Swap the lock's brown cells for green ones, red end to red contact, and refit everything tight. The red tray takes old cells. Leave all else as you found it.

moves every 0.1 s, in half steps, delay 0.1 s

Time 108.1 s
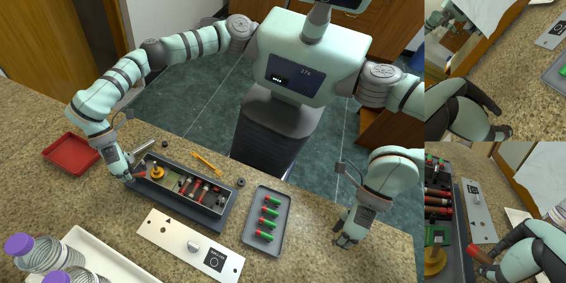C552 R456638324520598508529501404004t514527604i513550606m505537554e465599409 L587634285500600500543500590009t513476605i513445605m505463563e671577318

R398512556500548500500
R400512560500548500500e484496545
R401512566502546502500m500500501e486492544
R405512569502546502500t500506499
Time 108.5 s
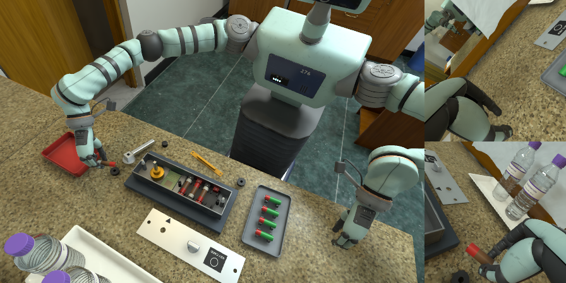C552 R432641336522598500493502400004t514527604i513550606m505537555e461599421 L587634285500600500543500590009t513476605i513445605m505463563e671577318

R411514569500546502500
R419514569500542500500
R438510556500534500500t500507498
R461506537500522502500
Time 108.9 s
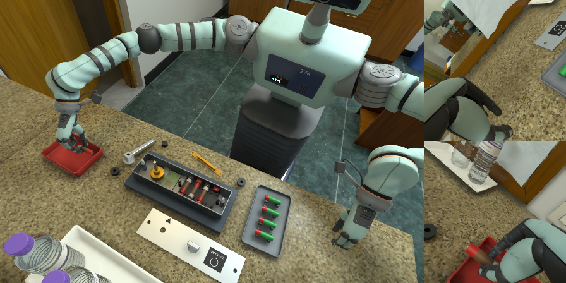C552 R413645350521598494461502408004t513527605i513550606m505537555e458598431 L587634285500600499543500590009t513476605i513445605m505463563e671577318

R481502519502512502500t501506498i501495498
hold
hold
Rt500506499
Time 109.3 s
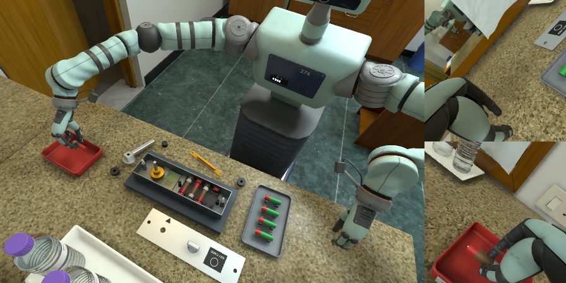C552 R408646354519598493453503412004t514527604i513550605m505537555e458598433 L587634285500600500543500590009t513476605i513445605m505463563e671577318

hold
hold
R504494500
R506494500
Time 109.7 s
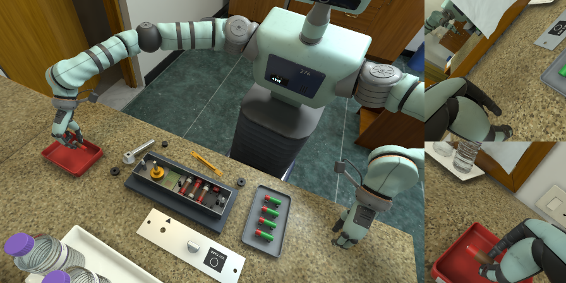C552 R408646354519598493453503412004t513527605i513550605m505537555e458598433 L587634285500600500543500590009t513476605i513445605m505463563e671577318

hold
hold
R504514502500500504500
R504532502500500508500
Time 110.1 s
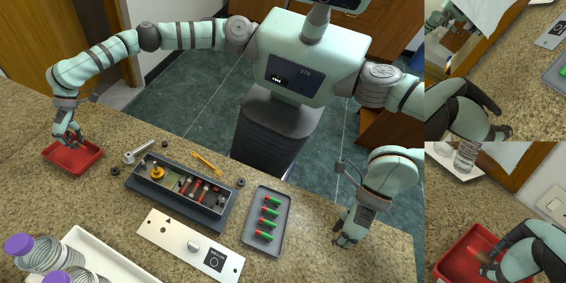C552 R409646353519598493453503412004t513527605i513550605m505537555e458598433 L587634285500600500543500590009t513476605i513445605m505463563e671577318

R504536502500500508500
R504534502
R504530502500500502500
R502524502t500504498i500496499
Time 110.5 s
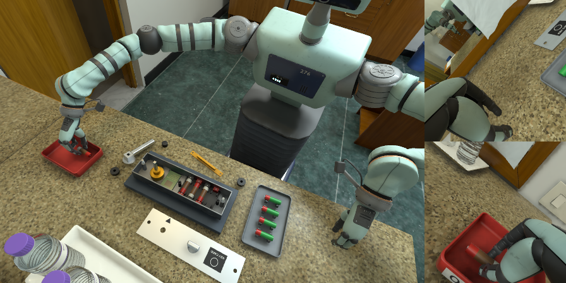C552 R409656353515599493453500412004t513527605i513550605m505537555e458602435 L587634285500600500543500590009t513476605i513445605m505463563e671577318

R502514502t500502500i500499500
Rt500499500i500501500
Rt500498500i500501500
Rt500497500i500502500
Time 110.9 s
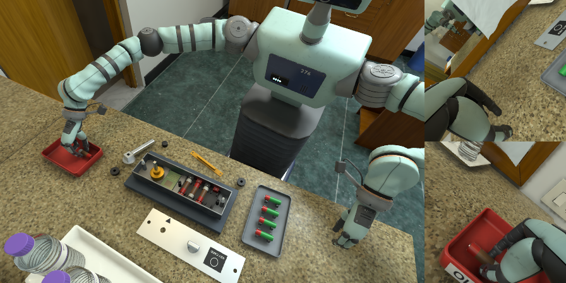C552 R409657354514599493453500412004t513527605i513551605m505537555e458603434 L587634285500600499543501590009t513476605i513445605m505463563e671577318

Rt500496500i500503500
Rt500495501i500504500
R502502502t500494501i500505500
Rt500494501
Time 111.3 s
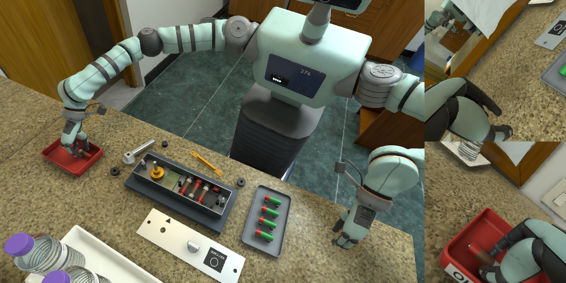C552 R409657353514599493453500412007t513526604i513553605m505537555e458603434 L587634285500600500543500590009t513476605i513445605m505463563e671577317

Rt500493501i499503500
hold
Rt501494501
R502488502t501494501
R504464502t500499500m500499507e498478498
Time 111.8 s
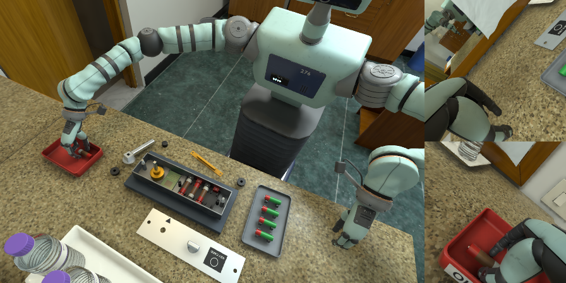C552 R409657353514599493453500412011t513523604i513557605m505537555e458603434 L587634285500600500543500590009t513476605i513445605m505463563e671577318

R518440495500490500500t500508498i501495499m500499506
R543428484500472502500t500514497i502490498m500500502
R569438469502460504500t499501500i500499500m500501502
R592454455502452504500t500501500i500499500
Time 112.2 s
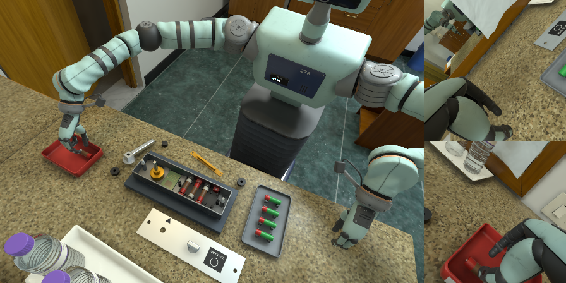C552 R413647352514599495462500407005t513527603i513552604m506536560e458598435 L587634285500600500543500590009t513476605i513445605m505463563e671577318

R604468448500450504500t500497501i499502501
R608478444500448504500t500501500i500499500
R608482442500448504500t501506499i501494499m500500498e508502450
R610486442500448504500t500501500i499500500m499500500 Le496498498
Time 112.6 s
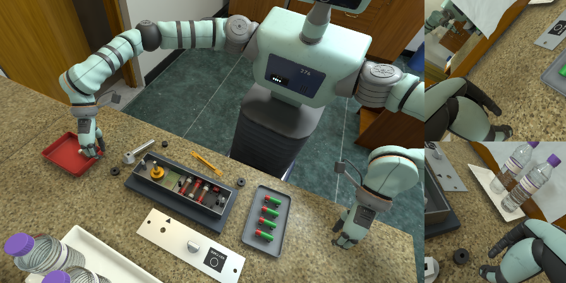C552 R435640341511599500499500400006t513527604i513552605m506537562e458597431 L587634285500600500543500590009t513476605i513445605m505463563e671577318

R610490444498448504500t500504499i500497499m500500499
R610492446498448504500t499496501i499504501m500500501
R610496450498450504500m500500501
R612496452496450504500
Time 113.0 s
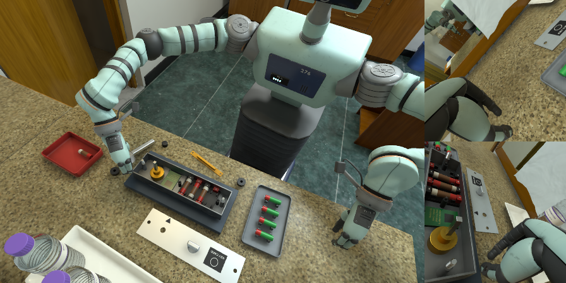C552 R459638328506600503539500408001t513530603i513550604m505537561e461597419 L587634285500600500543500590009t513476605i513445605m505463563e671577318

R614498458496448504500
R615500464496450504500
R615504470496450502500
R613504478496452502500e538508439
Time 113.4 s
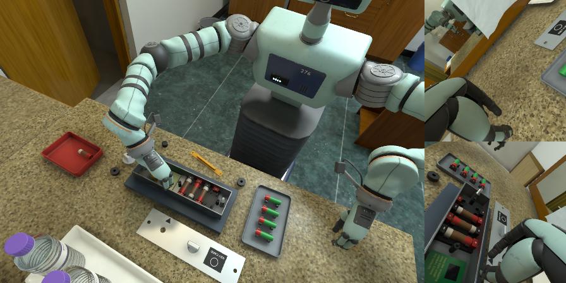C552 R484638318502600502571500430006t513526604i513553605m505537562e468600405 L587634285500600500543500590009t513476605i513445605m505463563e671577318

R595504487496460502500
R568504497498470502500
R540502501498482500500
R516498503
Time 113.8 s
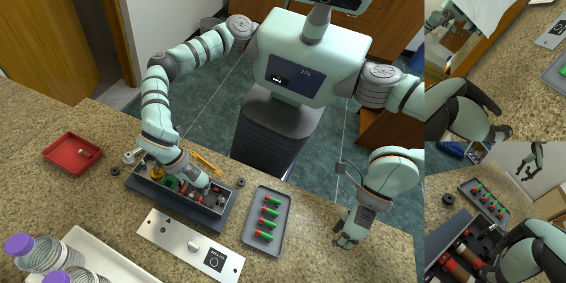C552 R505640315499600500589501455007t513526604i513553605m505537562e474602395 L587634285500600500543500590009t513476605i513445605m505463563e671577318

hold
hold
hold
hold
R496498504
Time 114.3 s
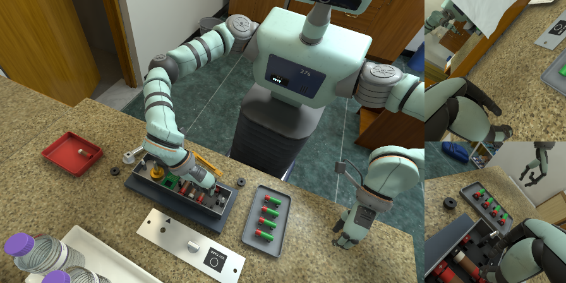C552 R507640314500600500591500458007t513526604i513553605m505537562e475602394 L587634285500600500543500590009t513476605i513445605m505463563e671577318

hold
R498498504
hold
hold
R500514502
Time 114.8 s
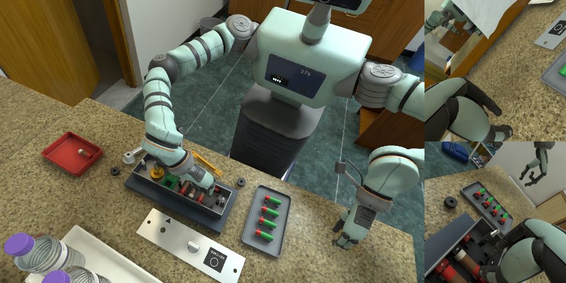C552 R506640315500600500591500458007t513526604i513553605m505537562e475603394 L587634285500600500543500590009t513476605i513445605m505463563e671577318

R500532502
R500532504
R500526504
R500522502
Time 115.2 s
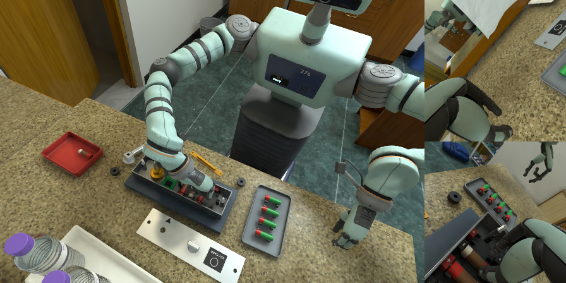C552 R506646315500600500591500458007t513526604i513553605m505537562e475606395 L587634285500600500543500590009t513476605i513445605m505463563e671577318

R500518502
R502512504
hold
Ri500496500
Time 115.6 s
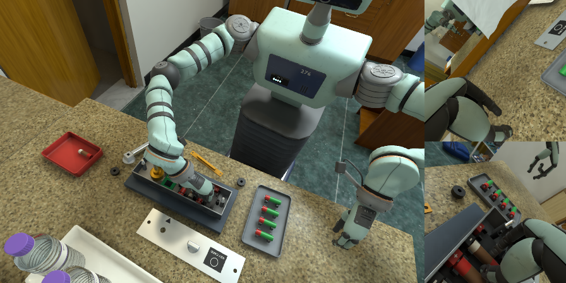C552 R506650315500600499591500458005t512527604i513553605m505537562e476608395 L587634285500600500543500590009t513476605i513445605m505463563e671577318

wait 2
Ri500496500
R498504504t501512497i502488496m500500499
Rt503524491i504478490m500500497
Rt504532484i506470482
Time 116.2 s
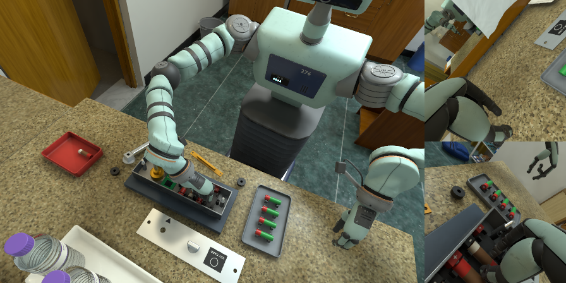C552 R507650315500600499591499458003t513528604i513550605m505537562e476608395 L587634285500600500543500590009t513476605i513445605m505463563e671577318

Ri506471483m500500497
Ri506470483m500500497
hold
R498500504m500500497
R498496504
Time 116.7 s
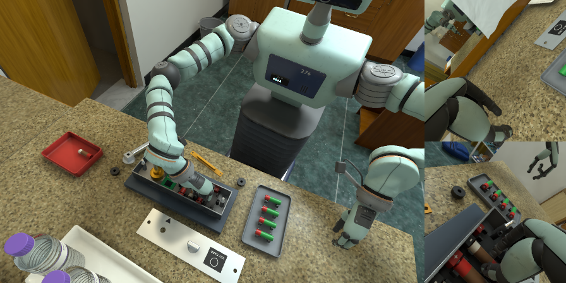C552 R507650315500600499591500458001t512529604i513549605m505537557e476608395 L587634285500600500543500590009t513476605i513445605m505463563e671577318

R498490504
R498484504m500500498
R500476504
R500470504500500500500
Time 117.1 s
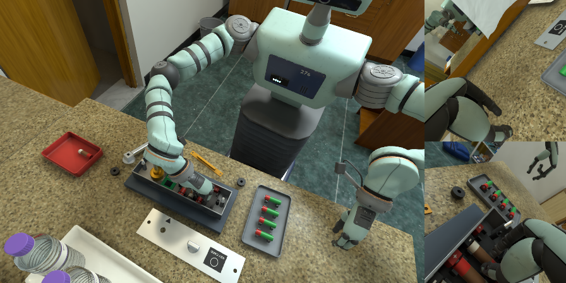C552 R506649315500600500591500458001t513530604i513550605m505537555e475608395 L587634284500600500543500590009t513476605i513445605m505463563e671577318

R500468502t504529485m500501498
R500470502
R500480502
hold
